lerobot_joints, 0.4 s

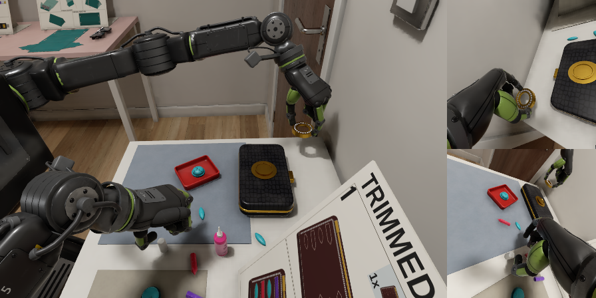R joints 92 40 -83 115 79 -63 27, 446 -39 48, 1 0 -100, 63 78 1, 26, tips 16 18 106, 16 75 108, 6 43 74, -10 40 66, -21 39 60. L joints 96 22 -77 28 100 -70 -36, 704 240 87, 1 0 -100, -78 63 -1, 28, tips 15 -17 124, 15 -76 125, 7 -46 63, -10 -43 56, -22 -42 51. Torso joints 234. Base. Camera 604 -295 475, -13 74 -66, 99 13 -5
{"right_j1.pos": 92.4, "right_j2.pos": 39.9, "right_j3.pos": -82.9, "right_j4.pos": 115.1, "right_j5.pos": 78.5, "right_j6.pos": -63.1, "right_j7.pos": 27.2, "right_grip.pos": 27, "right_thumb_x.pos": 16.4, "right_thumb_y.pos": 18.4, "right_thumb_z.pos": 106.4, "right_index_x.pos": 16.3, "right_index_y.pos": 74.9, "right_index_z.pos": 107.9, "right_middle_x.pos": 6.1, "right_middle_y.pos": 43.2, "right_middle_z.pos": 73.9, "right_ring_x.pos": -9.9, "right_ring_y.pos": 40.4, "right_ring_z.pos": 66.0, "right_little_x.pos": -21.5, "right_little_y.pos": 39.0, "right_little_z.pos": 59.5, "left_j1.pos": 95.8, "left_j2.pos": 22.5, "left_j3.pos": -77.1, "left_j4.pos": 27.8, "left_j5.pos": 100.2, "left_j6.pos": -70.2, "left_j7.pos": -36.0, "left_grip.pos": 30, "left_thumb_x.pos": 15.1, "left_thumb_y.pos": -17.2, "left_thumb_z.pos": 124.3, "left_index_x.pos": 14.9, "left_index_y.pos": -75.6, "left_index_z.pos": 125.3, "left_middle_x.pos": 6.6, "left_middle_y.pos": -45.6, "left_middle_z.pos": 62.9, "left_ring_x.pos": -10.4, "left_ring_y.pos": -42.8, "left_ring_z.pos": 56.1, "left_little_x.pos": -22.0, "left_little_y.pos": -42.1, "left_little_z.pos": 51.1, "t1.pos": 234.1, "forward.pos": 0.0, "left.pos": 0.0, "turn_left.pos": 0.0}

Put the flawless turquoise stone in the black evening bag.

{"right_j1.pos": 91.5, "right_j2.pos": 54.7, "right_j3.pos": -83.4, "right_j4.pos": 122.2, "right_j5.pos": 77.3, "right_j6.pos": -62.9, "right_j7.pos": 28.9, "right_grip.pos": 27, "right_thumb_x.pos": 16.4, "right_thumb_y.pos": 18.3, "right_thumb_z.pos": 106.4, "right_index_x.pos": 16.2, "right_index_y.pos": 74.4, "right_index_z.pos": 107.9, "right_middle_x.pos": 6.1, "right_middle_y.pos": 43.2, "right_middle_z.pos": 73.8, "right_ring_x.pos": -10.0, "right_ring_y.pos": 40.2, "right_ring_z.pos": 65.3, "right_little_x.pos": -21.1, "right_little_y.pos": 39.0, "right_little_z.pos": 58.8, "left_j1.pos": 95.7, "left_j2.pos": 22.4, "left_j3.pos": -77.1, "left_j4.pos": 27.7, "left_j5.pos": 100.2, "left_j6.pos": -70.2, "left_j7.pos": -36.1, "left_grip.pos": 14, "left_thumb_x.pos": 16.3, "left_thumb_y.pos": -30.3, "left_thumb_z.pos": 122.2, "left_index_x.pos": 16.2, "left_index_y.pos": -63.9, "left_index_z.pos": 123.4, "left_middle_x.pos": 6.6, "left_middle_y.pos": -45.6, "left_middle_z.pos": 62.8, "left_ring_x.pos": -9.7, "left_ring_y.pos": -42.3, "left_ring_z.pos": 55.9, "left_little_x.pos": -21.6, "left_little_y.pos": -42.2, "left_little_z.pos": 51.0, "t1.pos": 234.7, "forward.pos": 0.0, "left.pos": 0.0, "turn_left.pos": 0.0}
